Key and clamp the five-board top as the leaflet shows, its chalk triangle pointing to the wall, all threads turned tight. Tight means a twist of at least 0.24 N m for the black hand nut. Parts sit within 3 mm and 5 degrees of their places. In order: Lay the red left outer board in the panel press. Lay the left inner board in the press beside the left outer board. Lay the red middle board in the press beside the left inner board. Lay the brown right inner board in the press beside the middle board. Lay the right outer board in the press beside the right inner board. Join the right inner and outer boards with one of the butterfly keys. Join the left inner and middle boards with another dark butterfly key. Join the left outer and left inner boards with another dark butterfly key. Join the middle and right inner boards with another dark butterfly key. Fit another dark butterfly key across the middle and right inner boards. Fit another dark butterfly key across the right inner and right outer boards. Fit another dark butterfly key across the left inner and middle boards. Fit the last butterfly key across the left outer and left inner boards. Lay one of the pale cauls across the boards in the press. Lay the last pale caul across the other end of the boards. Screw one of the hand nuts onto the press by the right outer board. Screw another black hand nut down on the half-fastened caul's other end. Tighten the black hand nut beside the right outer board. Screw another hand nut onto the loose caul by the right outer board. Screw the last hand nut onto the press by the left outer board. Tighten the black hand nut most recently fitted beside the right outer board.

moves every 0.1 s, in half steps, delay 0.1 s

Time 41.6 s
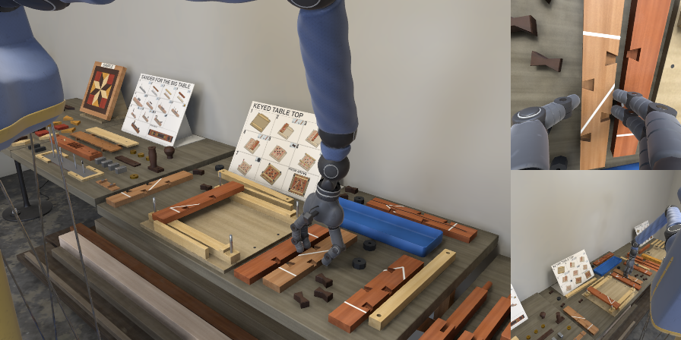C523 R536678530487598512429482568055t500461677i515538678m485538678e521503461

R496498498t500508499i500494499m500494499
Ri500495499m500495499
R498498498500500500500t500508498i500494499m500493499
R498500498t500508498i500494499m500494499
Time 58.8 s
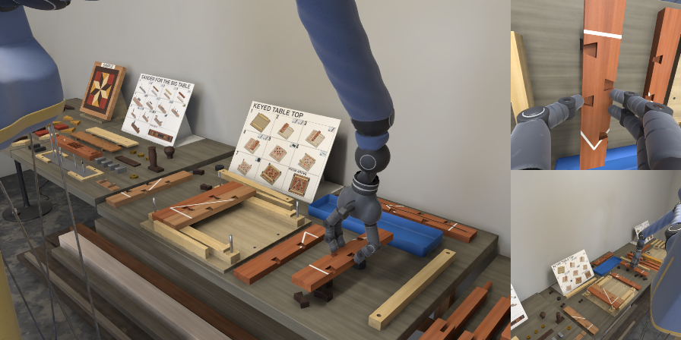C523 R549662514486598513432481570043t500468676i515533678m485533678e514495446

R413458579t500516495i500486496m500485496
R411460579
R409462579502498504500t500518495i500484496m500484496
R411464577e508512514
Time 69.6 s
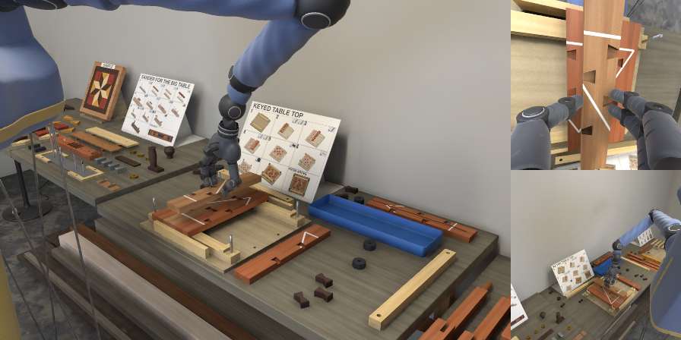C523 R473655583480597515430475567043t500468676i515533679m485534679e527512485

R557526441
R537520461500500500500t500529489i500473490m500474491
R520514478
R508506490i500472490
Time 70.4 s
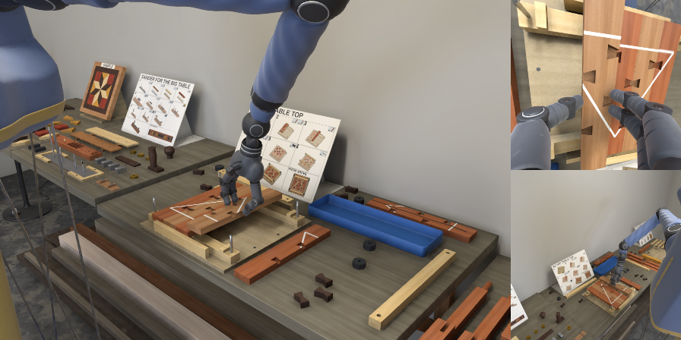C523 R484662572480597515430475567043t500468676i515533679m485534679e525510478

R498522498504502504500
R498516498
R496504500502500502500
R496504502
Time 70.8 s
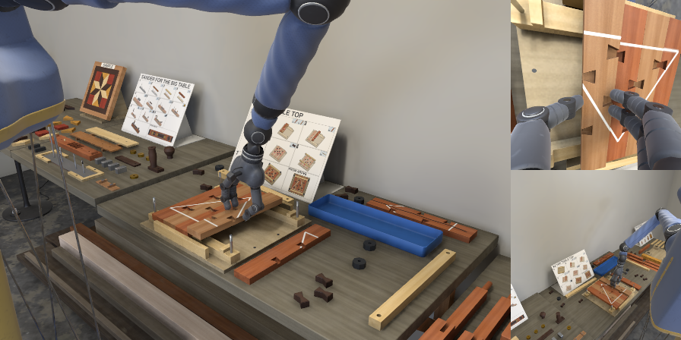C523 R484666572477596517431472567043t500468676i515533679m485534679e525511479

R496508500
R498504502
R500500502
R500500502502500498500
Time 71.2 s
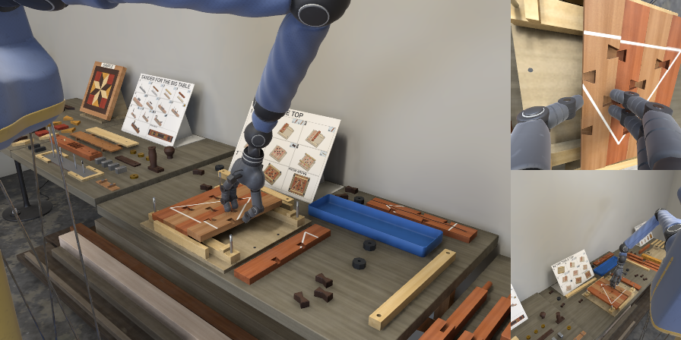C523 R484668573477596517431472567043t500468676i515533679m485534679e526512480

R498500500
R498500498502500498500
R496502498504500498500
R496500498502500498500
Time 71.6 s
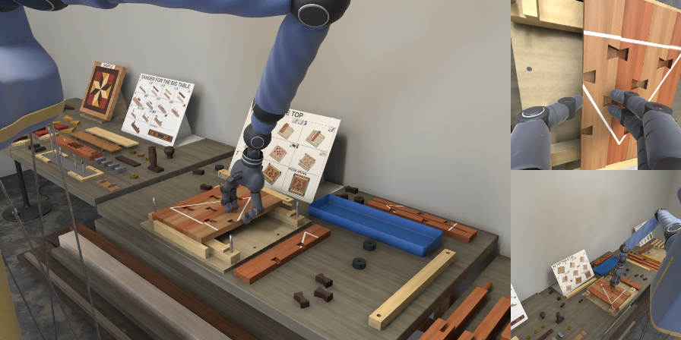C523 R484669573479596519431471566043t500468676i515533679m485534679e526512480

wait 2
R498498500t500522493i500478493m500479494
Rt500508498i500492498m500493498
Rt500499500i500501500m500501500
Rt500498500i500502500m500502500
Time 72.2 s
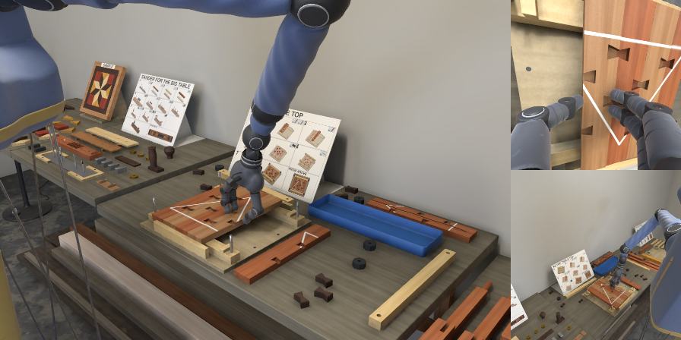C523 R484669573479596519431472566044t500468676i515534679m485534679e526512480

Rt500496500i500504500m500504500
Rt500496500i500505500m500505500
Rt500494501m500503500
Ri500502499
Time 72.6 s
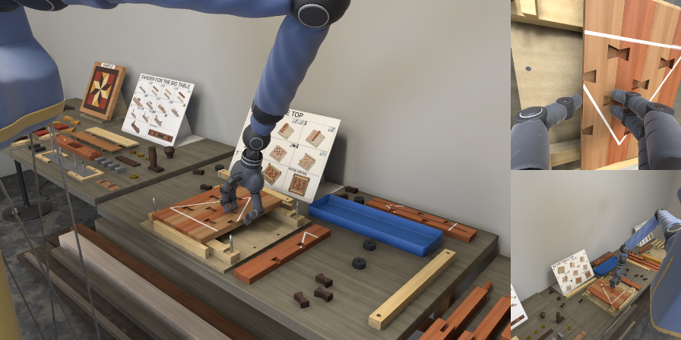C523 R484669573479596519431472566052t500464676i515538679m485538679e526512480

Ri500500499m500500499
R498496498t500499500
hold
hold
R498484498
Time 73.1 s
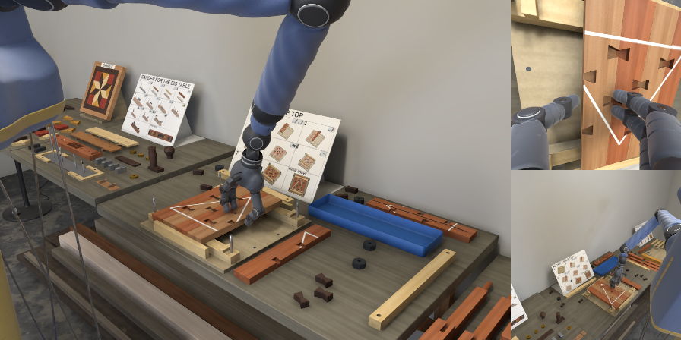C523 R484669573479596519431472566056t500460677i515538678m485538678e526512480

R500470498500494500500
R504460494500480498500
R510458488500466498500
R518472480498446498500
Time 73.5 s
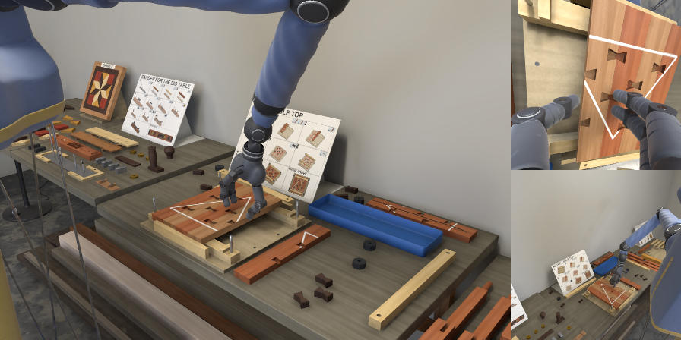C523 R486661570477596515418472551056t500460677i515538678m485538678e525509476

R524488478498428498500
R528498476498420498500
R528502476498416498500e511508542
R528504472498414496500
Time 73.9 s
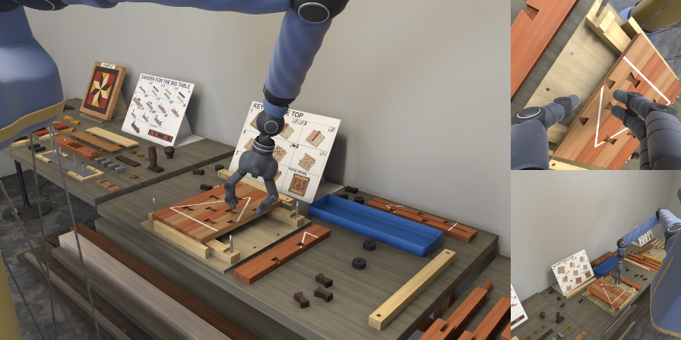C523 R491661566473596502404473506056t500460677i515538678m485538678e526510480

R532504470500404494500
R528506470500412496500
R526508470500414496500
R526508472500414496500
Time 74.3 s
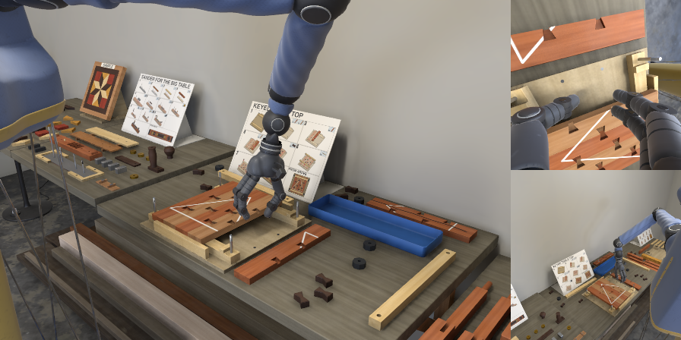C523 R499662559480597486422476442056t500460677i515538678m485538678e527512486

R524508470500414496500
R524508470500414496500
R526508470502414496500
R526510470502416498500e500498498
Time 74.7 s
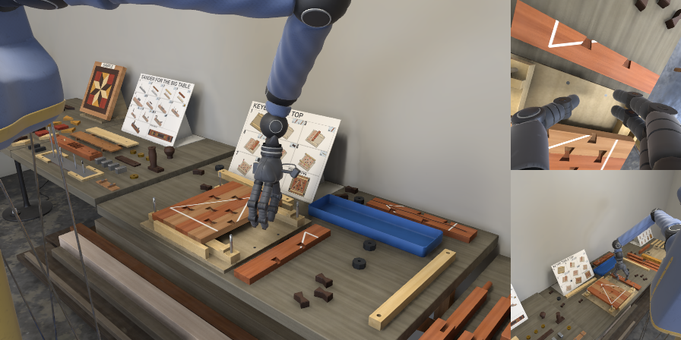C523 R505665552494598479475478406056t500460677i515538678m485538678e527513488

R526510468502416498500e500492490
R526510468504414498500
R526512470504416498500
R524512468502422498500
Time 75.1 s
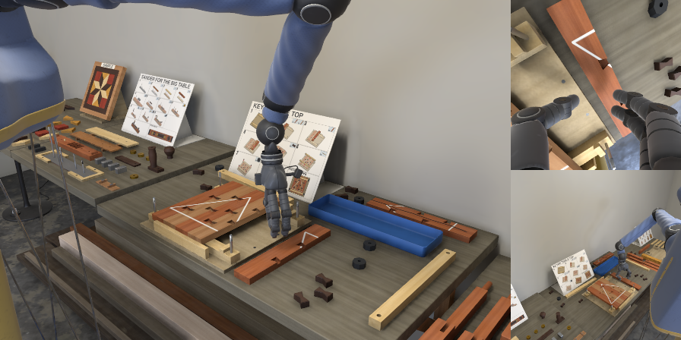C523 R512668545508598482538480410056t500460677i515538678m485538678e526511483

R520510474502434500500
R514508480502452500500
R508504488502470500500
R504500494502486500500
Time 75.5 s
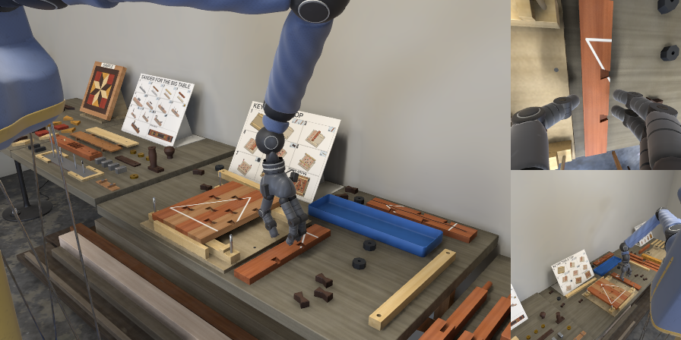C523 R516670542514598487570481431056t500460677i515538678m485538678e525510478

hold
hold
hold
hold
R496512498
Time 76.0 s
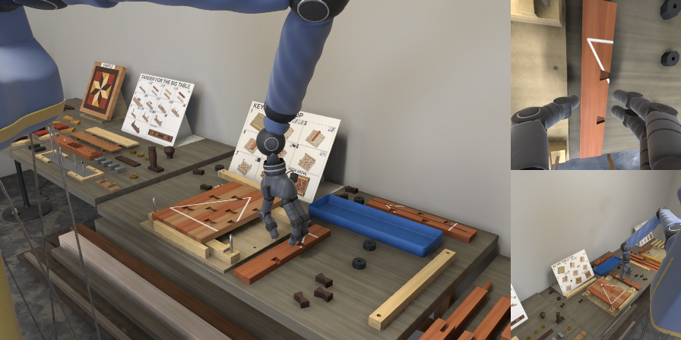C523 R516670541514598488570482432056t500460677i515538678m485538678e525510477

R496528498
R496528500
R496520502
R498512500
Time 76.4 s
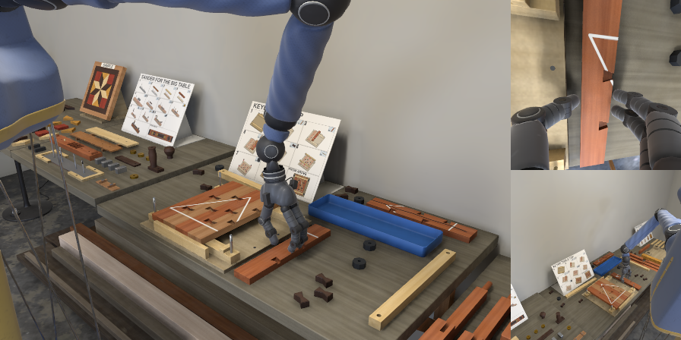C523 R516677541514598487570481432056t500460677i515538678m485538678e526512481

R498506498t500504500i500496500m500496500
Rt500511500i500489500m500489500
Rt500507498i500495499m500495499
Rt500517495i500487497m500487497
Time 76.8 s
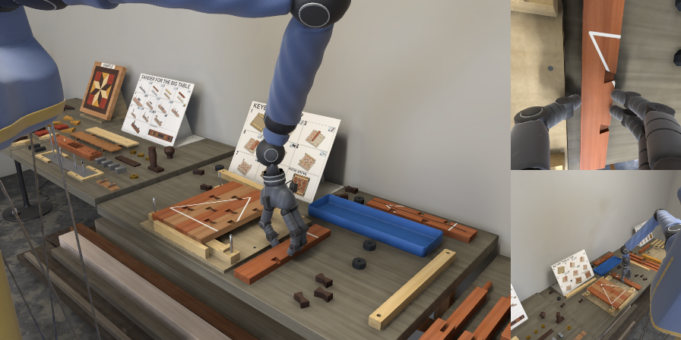C523 R516678541514598487570481431046t500465677i515533678m485533678e526512481

Rt500527490i500481494m500481494
Rt500528489i500478493m500478493
Rt500529490i500475493m500476493
Rm500475492
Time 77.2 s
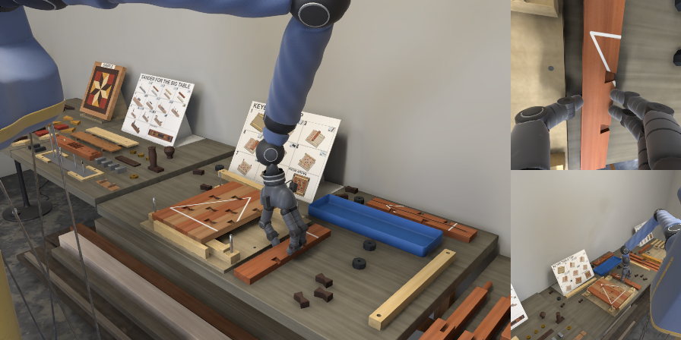C523 R516678541514598487570481431043t500468675i515534678m485534678e526512482

hold
Ri500474492m500474492
hold
Rt500521493i500480494m500480494
Rt500507498i500493498m500493498
Rt500499500i500501500m500501500
Rt500498500i500502500m500502500
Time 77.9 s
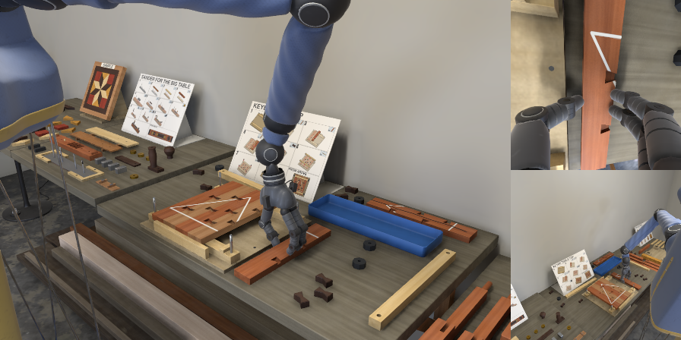C523 R516678541514598487570481431045t500467675i515534678m485534678e526512482

Rt500497500i500504500m500504500
Ri500504500m500504500
Rt500498500i500504500m500504500
hold
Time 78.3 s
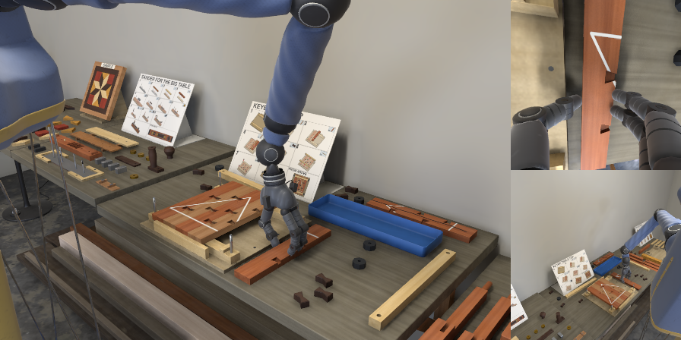C523 R516678541514598487570481431051t500464675i515538678m485538678e526512482

Rt500499500i500501500m500501500
R498482500t500498501
R498468500t500497501
R498464498
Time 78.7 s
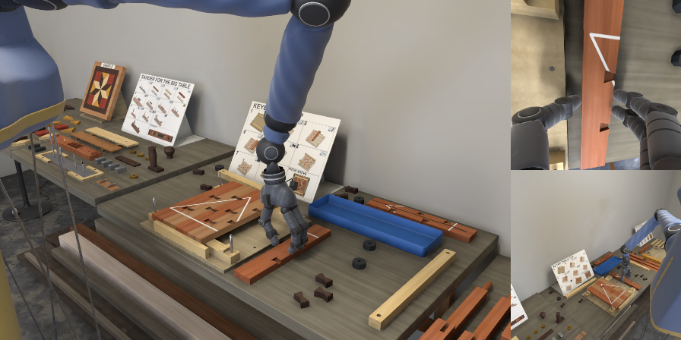C523 R516674541514598488570482431055t500462676i515539678m485539678e526511479

R496468498
R496478500
hold
hold
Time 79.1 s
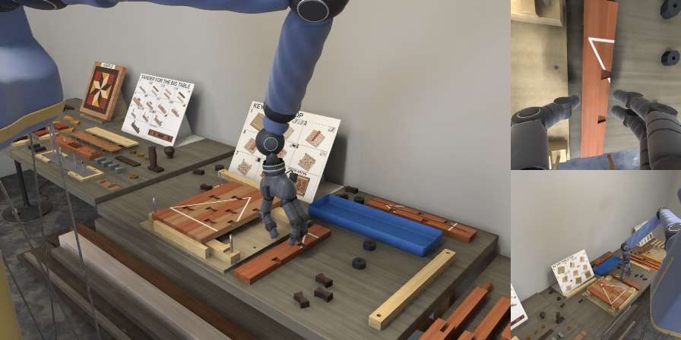C523 R516670541514598488570482431055t500461676i515539678m485539678e525510477

Rt500499500
R498500498
R498514498496500496500
R500528498494500494500
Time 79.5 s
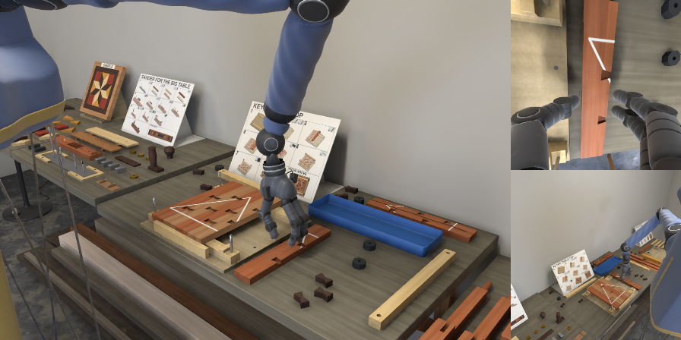C523 R516672541515598486570480432056t500460676i515539678m485539678e526511479

R500530500
R498522500
R498512498
R496506498t500504500i500496500m500496500
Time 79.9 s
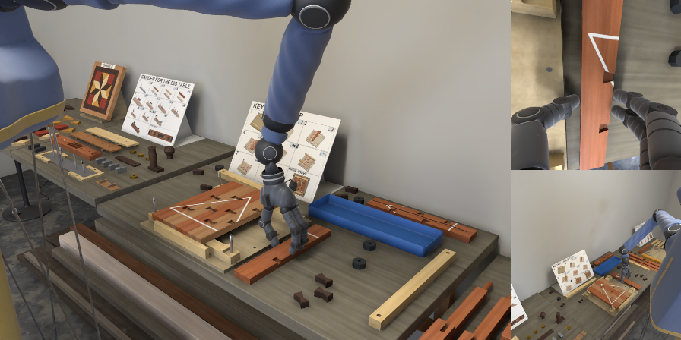C523 R517678541516598485570478432056t500460676i515539678m485539678e526514484

Rt500511500i500488500m500488500
Rt500507499i500495499m500495499
Rt500506499i500495499m500495499
Rt500509498i500493499m500494499
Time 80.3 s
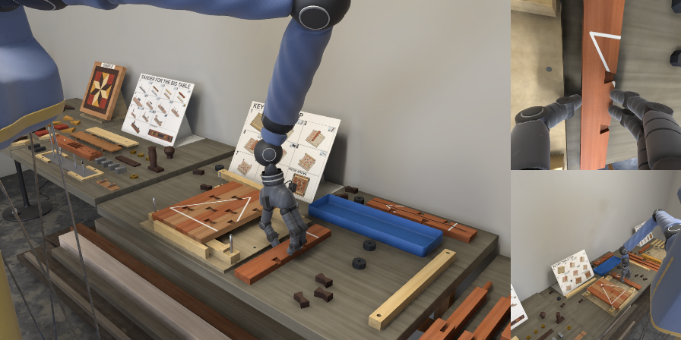C523 R516678541516597485570478432046t500465676i515533678m485533677e526514484

Rt500509498i500493499m500493499
Rt500510498i500492499m500492499
Ri500491498
Rt500511497m500491498
R498498500t500512497i500490498
R498484500500502500500
R496464500500504500500t500513497i500489498m500489498
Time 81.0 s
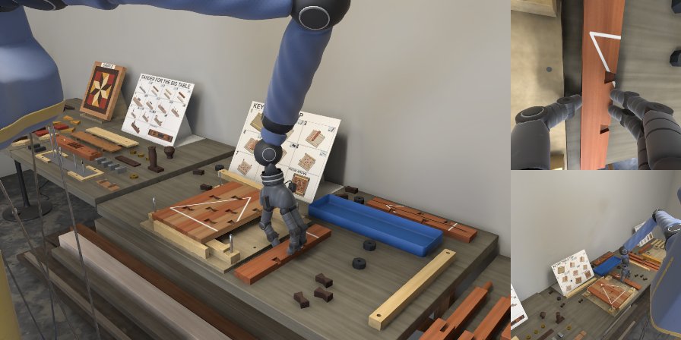C523 R516677541516597484569477432045t500466676i515533678m485533678e526514484

R494434502502512500500t500514496i500488497m500488497
R492408506502522500500
R488402508500534500500t500516495i500486496m500487496
R486410510498544500500
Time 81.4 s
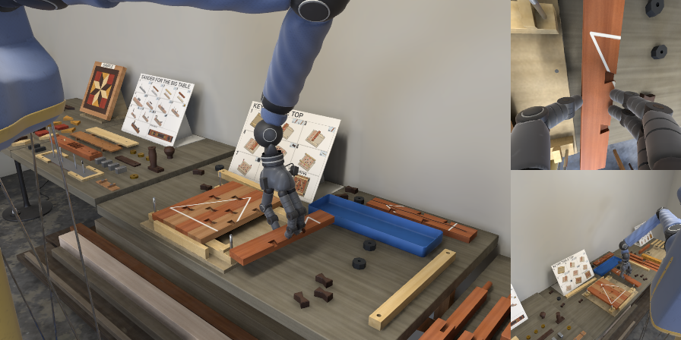C523 R515660542514598483557479421044t500467676i515533678m485533678e525508475

R486434516498556500500t500517495i500485496m500485496
R486460518498566500500t500518495
R484478518498572500500
R482490518500572500500t500519494i500483495m500484496
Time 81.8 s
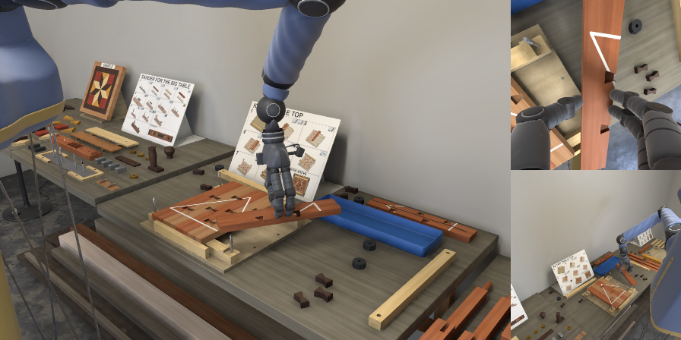C523 R512650546504598479513478403044t500467676i515533679m485534678e525507476

R480496516500574500500
R480496516500574500500t500521494i500482495m500482495
R480494516500574500500
R480496516500574500500t500522493i500481494m500481495
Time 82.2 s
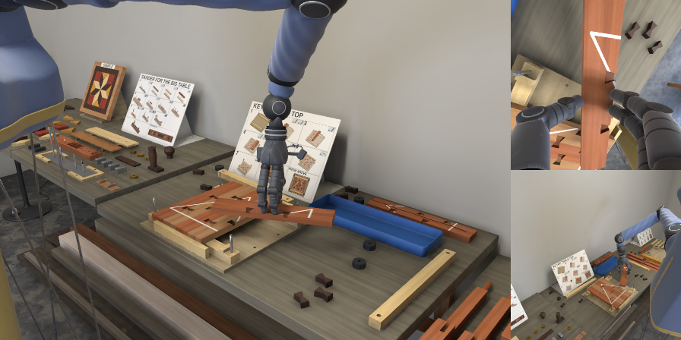C523 R508650550492598480458479412043t500468676i515533679m485534678e525508477

R482498516500574500500
R482496516500574500500t500523492i500479493m500479494
R480496514500574500500
R480498514500576500500t500525491i500478493m500478493
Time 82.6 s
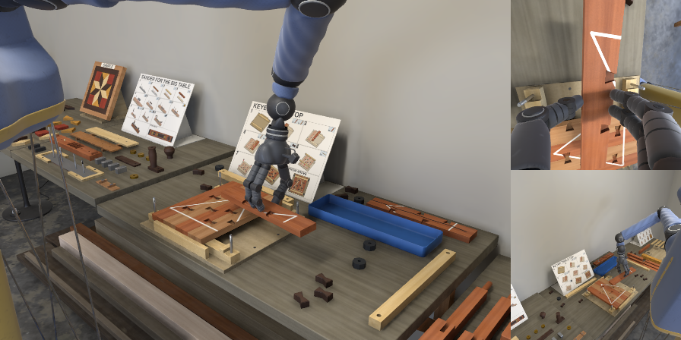C523 R503651554482598488413479456043t500468676i515534679m485534679e525507475

R480498514500576500500
R480498514500574500500t500526491i500476493m500477493
R480498514500574500500
R480498512500574500500t500527490i500475492m500475492
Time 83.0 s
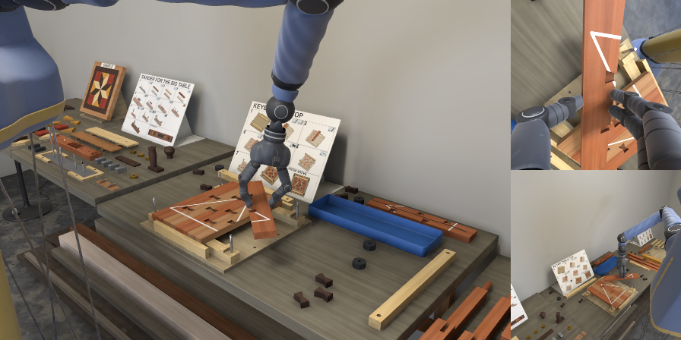C523 R499651558479598498402479505043t500468676i515534679m485534679e524505471

R480502512500572500500
R478508512500572500500t500528489i500474491m500474491
R482522512500562500500
R484534510502552500500
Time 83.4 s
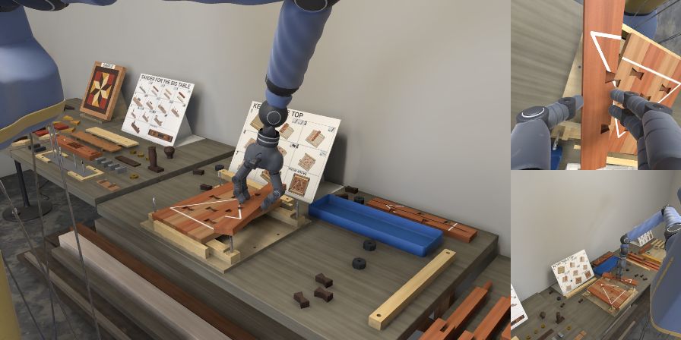C523 R496655561481598508419480555043t500468675i515534679m485534679e523504469

R488534506502534500500
R494526500500518500500
R496512498
hold
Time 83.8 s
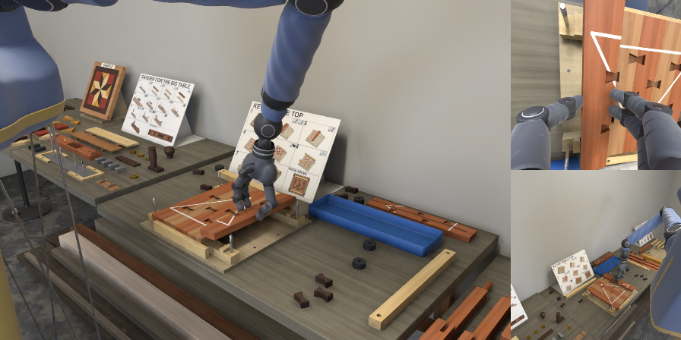C523 R494661562483598511430480568043t500469675i515534679m485534679e524506471

hold
R498496498
R498498498502500502500
R502512496510500508500
